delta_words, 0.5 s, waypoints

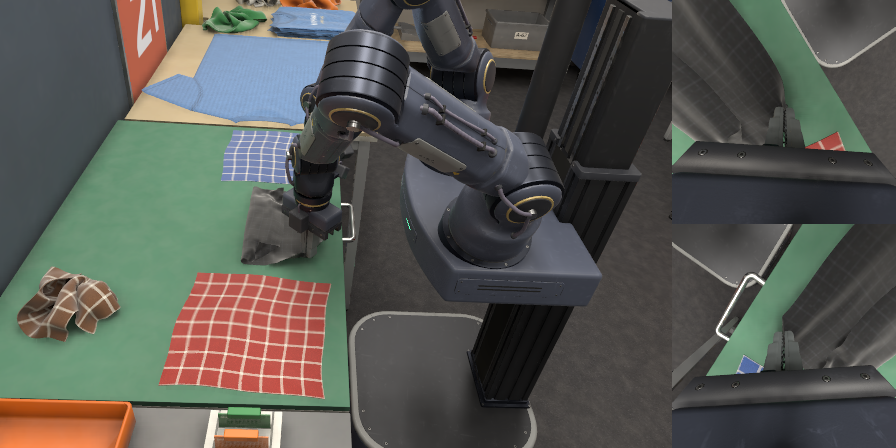R 7 679 987, 0 100 -4, -73 -3 -68, 2. L -1 681 790, 0 100 5, 75 3 -66, 2. Base. Camera 1443, 5 61 79, 100 -7 0

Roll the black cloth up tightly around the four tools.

R left 15 up 38 away 3 tipnear 14 cw 15 tipright 3 close 2 L left 12 up 33 near 3 tipaway 14 ccw 14 tipright 2 close 2 B500500500
